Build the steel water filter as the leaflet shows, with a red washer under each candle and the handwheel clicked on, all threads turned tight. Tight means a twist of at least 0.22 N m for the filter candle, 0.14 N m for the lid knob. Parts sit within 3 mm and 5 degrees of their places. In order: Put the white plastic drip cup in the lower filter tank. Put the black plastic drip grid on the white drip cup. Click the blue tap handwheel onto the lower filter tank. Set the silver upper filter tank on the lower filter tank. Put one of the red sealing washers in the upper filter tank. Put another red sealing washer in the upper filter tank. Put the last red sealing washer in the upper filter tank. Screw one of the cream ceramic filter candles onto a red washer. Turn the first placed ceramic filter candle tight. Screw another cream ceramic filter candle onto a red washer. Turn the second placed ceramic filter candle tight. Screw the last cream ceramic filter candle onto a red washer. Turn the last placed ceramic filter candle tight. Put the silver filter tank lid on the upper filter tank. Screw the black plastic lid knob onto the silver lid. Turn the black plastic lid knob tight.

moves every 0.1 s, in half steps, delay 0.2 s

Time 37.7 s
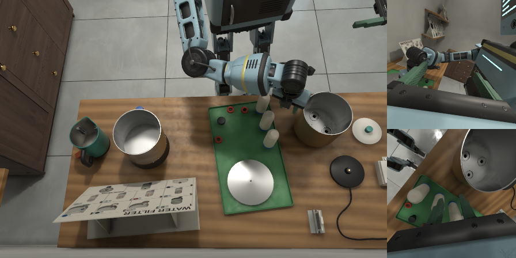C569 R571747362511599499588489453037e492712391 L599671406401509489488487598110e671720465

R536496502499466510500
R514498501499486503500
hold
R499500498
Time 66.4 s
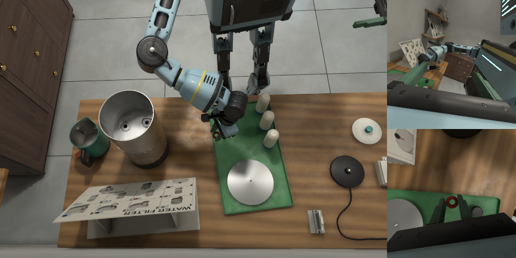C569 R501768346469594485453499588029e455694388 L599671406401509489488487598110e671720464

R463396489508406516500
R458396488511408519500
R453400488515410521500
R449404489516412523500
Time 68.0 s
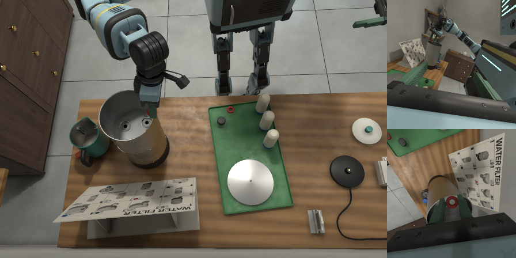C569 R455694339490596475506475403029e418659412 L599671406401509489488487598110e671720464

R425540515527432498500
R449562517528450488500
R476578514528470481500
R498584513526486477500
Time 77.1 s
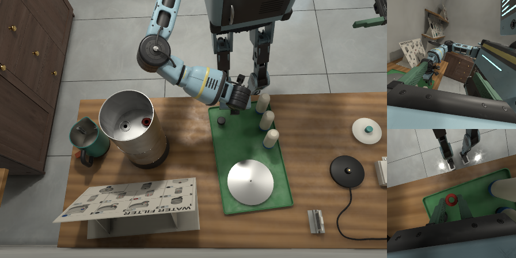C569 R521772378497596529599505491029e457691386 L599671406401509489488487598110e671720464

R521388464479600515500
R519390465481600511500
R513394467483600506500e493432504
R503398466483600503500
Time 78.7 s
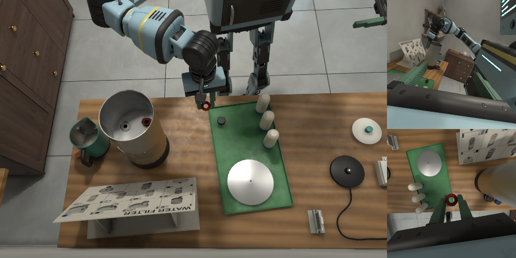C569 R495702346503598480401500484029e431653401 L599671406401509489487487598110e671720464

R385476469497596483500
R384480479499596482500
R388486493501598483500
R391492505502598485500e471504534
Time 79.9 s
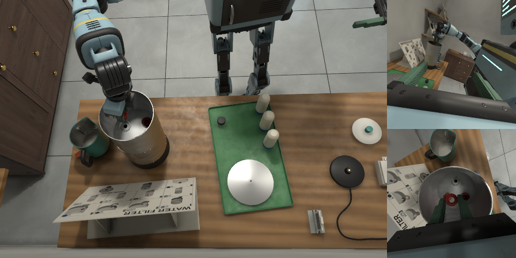C569 R430709343482598495519508598029e414661417 L599671406401509489487487598110e671720465

R491572505513500518500
R493554504510500513500
R496532505
R499510503501500502500
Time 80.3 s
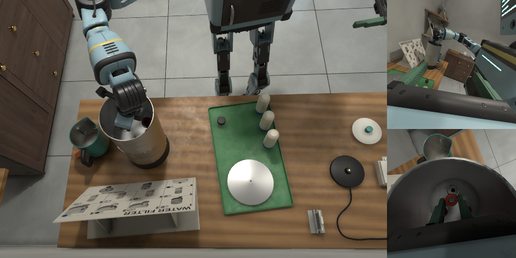C569 R428726344468595506520500598029e417663412 L599671406401509489488487598110e671720464

R500500500
hold
hold
hold
hold
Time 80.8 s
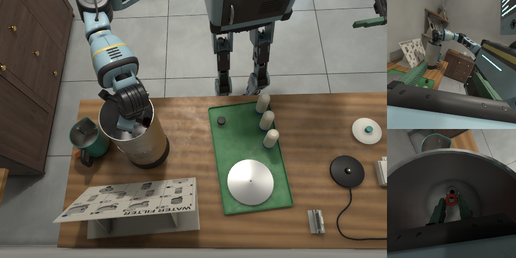C569 R428728345467594507520499598029e418664411 L599671406401509489487487598110e671720464

R489512504
R479524508
R480526510
R487522506
R495518503
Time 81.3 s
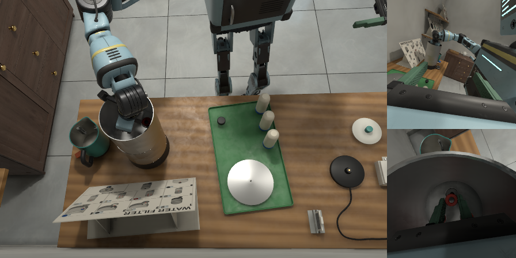C569 R425731345466594508520499598029e417666412 L599671406401509489488487598110e671720464

R498516501
R500510500
hold
hold
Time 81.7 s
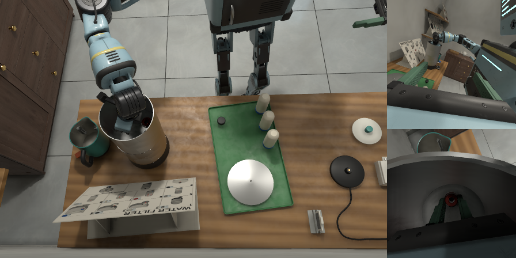C569 R424735346466594507520499598029e416667412 L599671406401509489488487598110e671720464

hold
R502498499500500500510
R500500500500500500509
R500500500
hold
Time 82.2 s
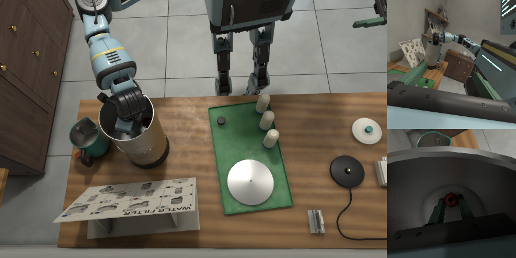C569 R424735346466594507520499598039e416667412 L599671406401509489488487598110e671720464

hold
hold
R511472496
R522442489498500497500
R528412485492500491500
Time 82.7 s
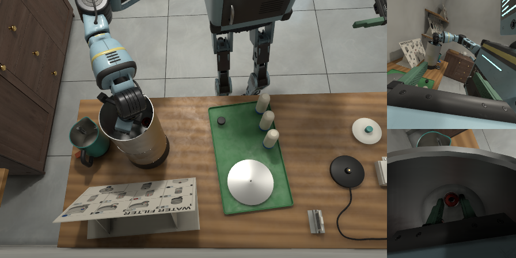C569 R424735346466594508520499598038e416667412 L599671406401509489488487598110e671720464

R529394487488498484500
R525380487483496475500e486468527
R523382488480492470500e484472531
R543400486481478472500e491478520
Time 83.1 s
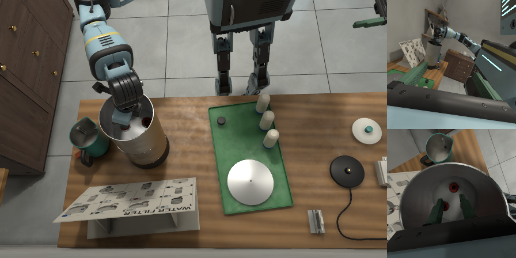C569 R430715343475597500519504598038e416663413 L599671406401509489488487598110e671720464

R571426483485460479503
R603458478488438488500
R624484477491424496505
R632504479492418502500
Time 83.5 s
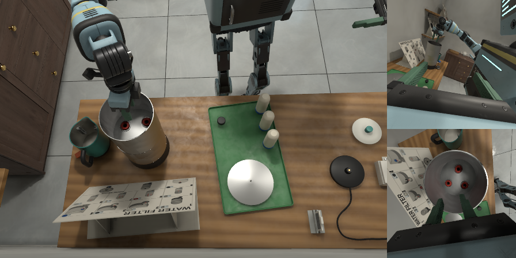C569 R442695340496599485499515599041e414658417 L599671406401509489488487598110e671720464

R630512483491414505500e541486456
R628522491492410510500e542488458
R626532496491408512504e546496456
R622548506493406516500e549504454
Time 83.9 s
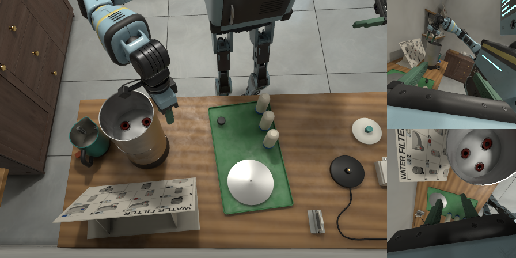C569 R470696335505598479441520578044e421655409 L599671406401509489488487598110e671720464

R617554511494404518503e552506455
R610564516497404518500
R607568519498404520500
R609568518498402520500
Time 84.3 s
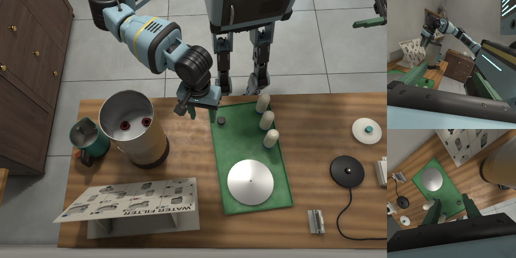C569 R496706337508597479402512519051e432655400 L599671406401509489488487598110e671720464

R608570517500402519504
R606572513501402518500e586526457
R605574511503400517500e594528462
R601574509505400516500e601536467
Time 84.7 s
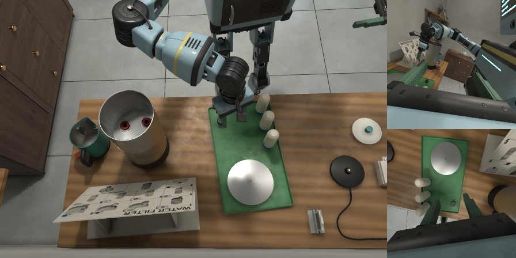C569 R519722340506598484414497449055e448660389 L599671406401509489488487598110e671720464

R599576506507402515500e606544474
R596576501510402513500
R588574498511406510500
R569556498509426507500
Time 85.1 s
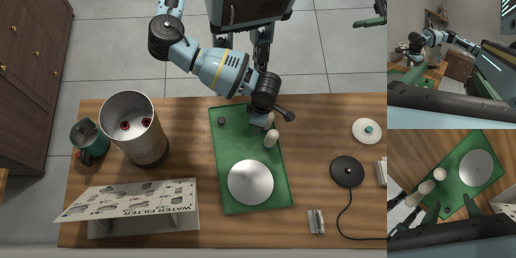C569 R541738342503600492472494404055e470667382 L599671406401509489487487598110e671720464

R547538497508448505500
R524518497504472502500
hold
hold
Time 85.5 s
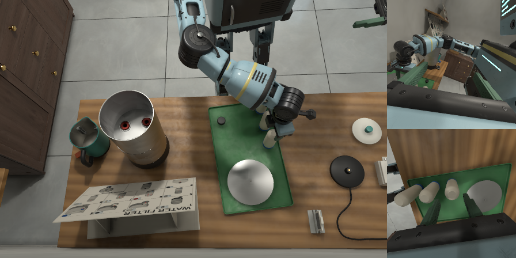C569 R555749342500600501522501402055e491677382 L599671406401509489488487598110e671720464

R499500498
hold
hold
hold
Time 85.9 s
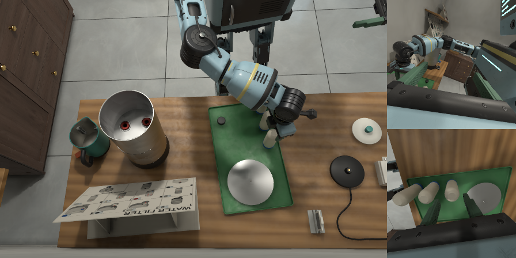C569 R555749341500600500523500403055e492678382 L599671406401509489487487598110e671720464

hold
R499520498
R501540497499500498500
R500548500
R502538499
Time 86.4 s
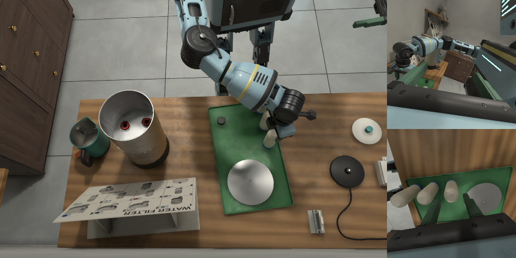C569 R555752341500600500523500403055e492679382 L599671406401509489488487598110e671720464

R500522500
R500508500
hold
R500500500500500500460
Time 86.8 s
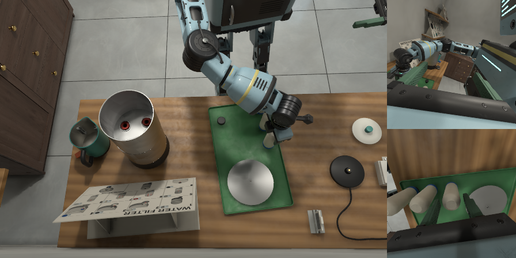C569 R555759341500600500523500403055e494684382 L599671406401509489488487598110e671720464

R500500500500500500460
R500500500500500500460
R500500500500500500490
R500500500500500500490
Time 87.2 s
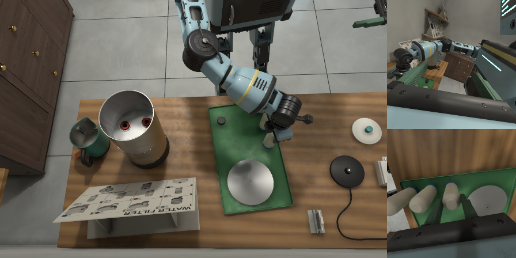C569 R555759341500600500523500403042e494684382 L599671406401509489488487598110e671720464

R500500500500500500490
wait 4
R497472499
R490444499497498502500
R468422494483490503500
R442418493472482508500
R421412489462476511500
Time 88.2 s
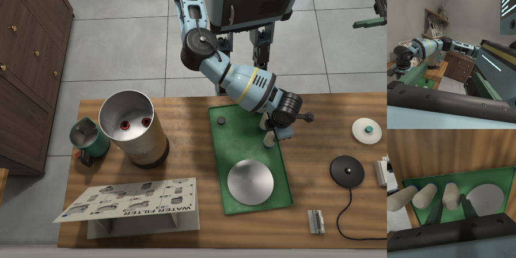C569 R554753341500600498523499403042e491680382 L599671406401509489488487598110e671720464

R411410488458474516500
R408410490459474518500e410420521
R408408490462474518500
R408408490467476520500
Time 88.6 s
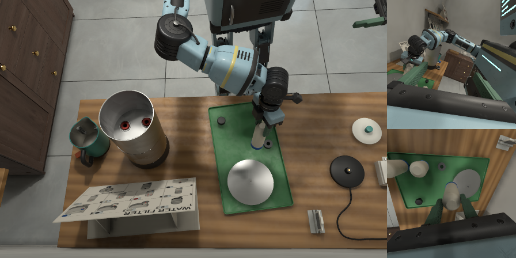C569 R539734339495596472540476411042e473664382 L599671406401509489488487598110e671720464

R406410491475478520500
R406410491481478519500
R407410493485480518500
R406412496490482518500e422466556
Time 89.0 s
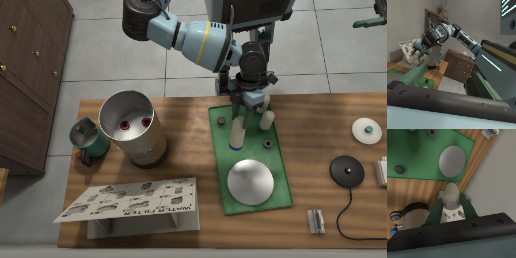C569 R519715337490585448559463428042e454651389 L599671406401509489488487598110e671720464

R405414497493484516500e424474560
R403416498498484515500e427486561
R401422499501482518500e432498557
R398428501506482517500e437500559
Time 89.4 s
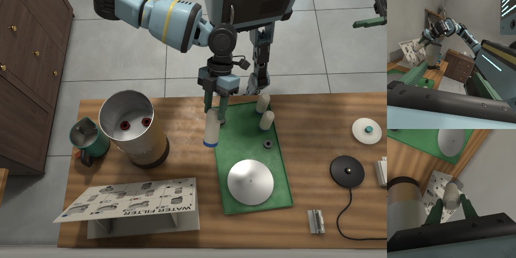C569 R501698336488579440572465440042e436644401 L599671406401509489488487598110e671720464

R394440506514482515500e444504557
R391446512520482514500
R388456516524480513500
R385466518531478512500
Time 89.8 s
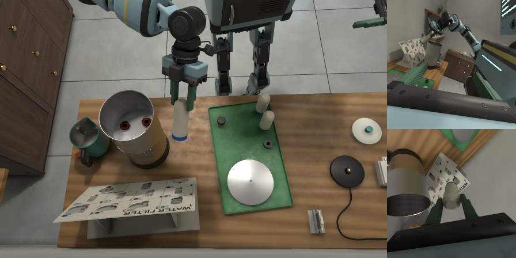C569 R476681336487580442584477450042e422644414 L599671406401509489488487598110e671720464

R386472520534478510500
R396478518534480505500
R411488511533482504500
R437514492531486500500
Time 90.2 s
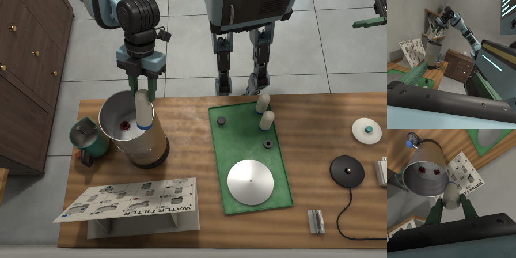C569 R454674340489589456591492460042e415648422 L599671406401509489487487598110e671720465

R461540470530492496500e527490467
R478558455531498493500
R486562450528500492500
R491558459524500493500
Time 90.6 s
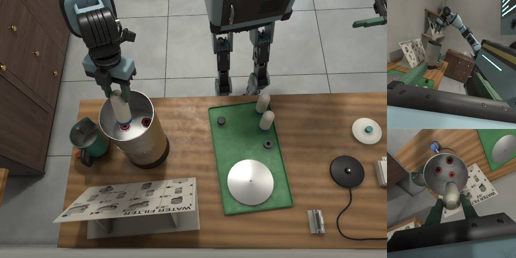C569 R437676340494598480596500471042e417647419 L599671406401509489487487598110e671720464

R493544469517500494500
R496522481510500497500
hold
hold
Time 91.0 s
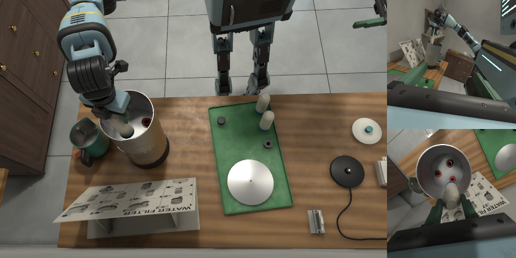C569 R434688331500600499596500471042e427648406 L599671406401509489487487598110e671720464

hold
hold
hold
hold
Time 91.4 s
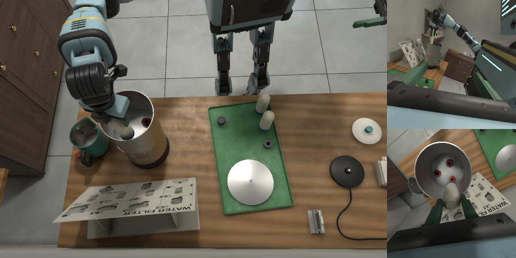C569 R434688330500600500596500472042e429649405 L599671406401509489487487598110e671720464

hold
R505518504
R508540505
R509554507
R509554507
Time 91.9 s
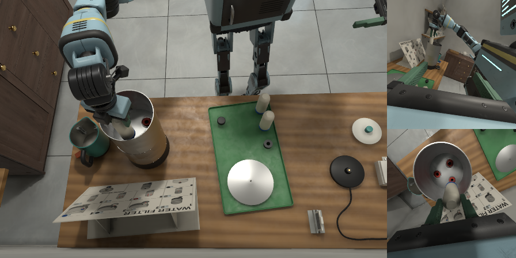C569 R435690330500600500596500472042e428649405 L599671406401509489488487598110e671720464

R506548506
R505538504
R504532502
R503528501
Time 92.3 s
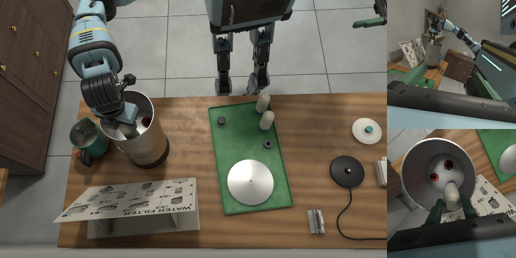C569 R436702331500600500596500471042e424654407 L599671406401509489488487598110e671720464

R500516500
hold
hold
hold
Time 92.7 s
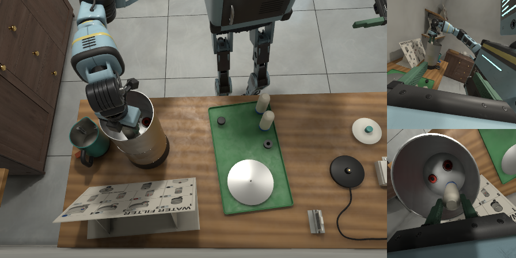C569 R436707331500600500596500471042e423656407 L599671406401509489488487598110e671720464

R500500500
R500506500
R500510500
R500510500
R502508499e501496502
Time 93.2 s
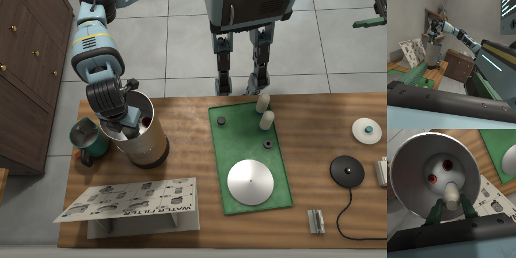C569 R436708331500600500596500471042e423657407 L599671406401509489488487598110e671720464

R503510501
R502510499
R500512500
R500500500
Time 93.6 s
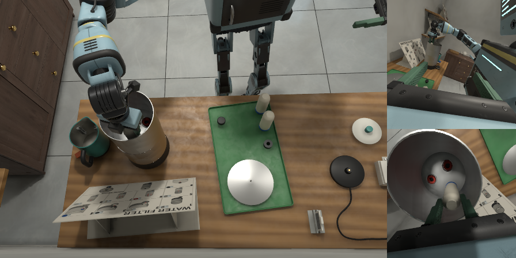C569 R437710331500600500596500471042e423657407 L599671406401509489488487598110e671720464

R503498501
hold
hold
hold
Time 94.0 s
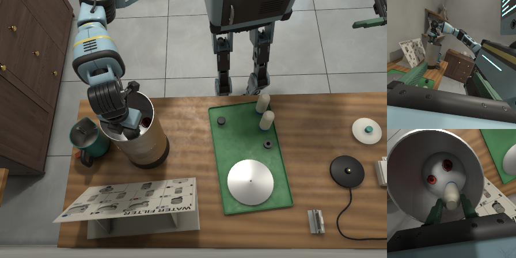C569 R436711331500600499596500471042e423657407 L599671406401509489488487598110e671720464

hold
R503504501502518499500
R503508501502542499500
R503508501500572500500
R503510501500598500500
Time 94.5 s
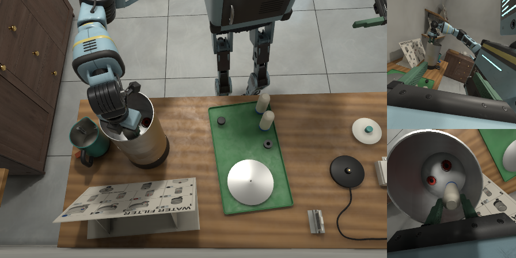C569 R436711331500600499593499463042e423657407 L599671406401509489488487598110e671720464

R501510502500612500500e500496500
R501510502502616499500e501494502
R502510503502616499500e501494502
R502510503500616500500
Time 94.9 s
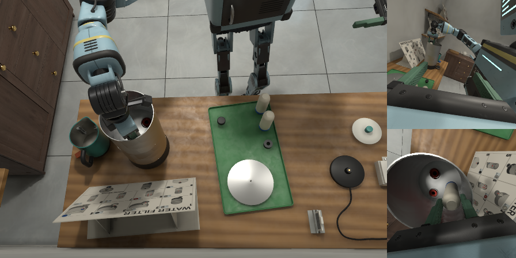C569 R436711331500600499545499411042e423656407 L599671406401509489487487598110e671720465

R502510503500616500500
R500510504500616500500
R500510504500616500500
R500510504500616500500e499494503
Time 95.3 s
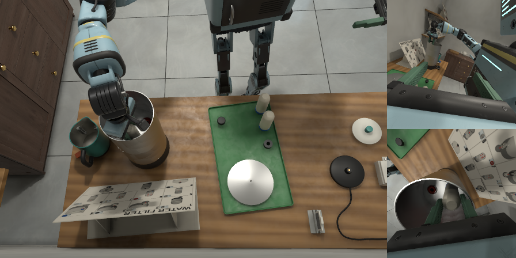C569 R436711331500600500462500407042e424655407 L599671406401509489488487598110e671720464

R500510504500616500500e501492502
R501510506500614500500e500494500
R501510506501614502500e501496502
R501510506503616501500e502498499
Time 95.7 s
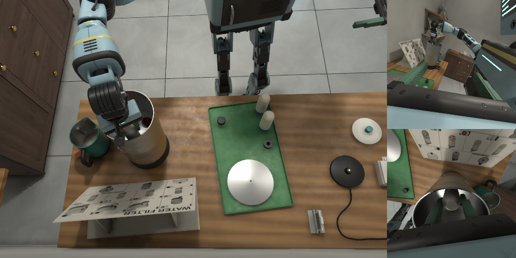C569 R436711331500600499409500458042e424654407 L599671406401509489488487598110e671720464

R501510506503616501500e503496498
R503510505503616501500e505494497
R503510505502616499500e503494498
R503510505502616499500
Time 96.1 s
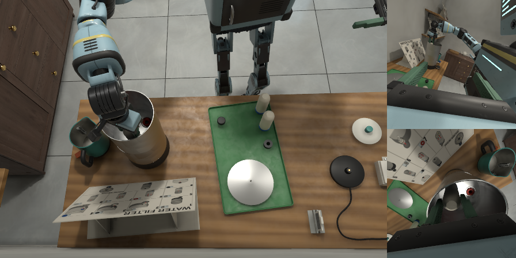C569 R436711331499600499413500549042e425652407 L599671406401509489488487598110e671720464

R506510506502612499500e497506499
R505510504502610499500e497510499
R505510504502612499500e498506501
R505510504499614498500e499494503
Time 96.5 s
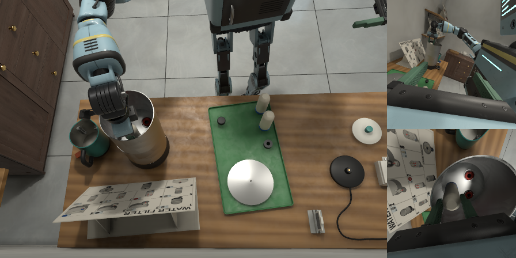C569 R436711331499600500469500595042e425651407 L599671406401509489488487598110e671720464

R505510504500616500500
R504508502500612500500
R504510502502588499500e497510499
R504508502500560500500e493518500
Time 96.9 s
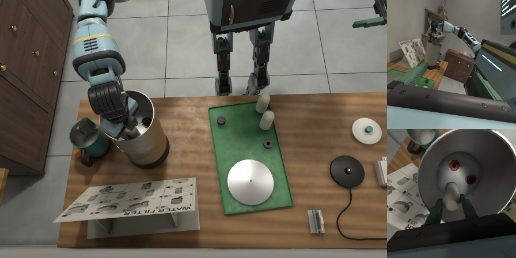C569 R436711331500600500559500581042e425651407 L599671406401509489488487598110e671720464

R504504502500532500500e491518501
R504500502500512500510
R504498502500502500505
hold
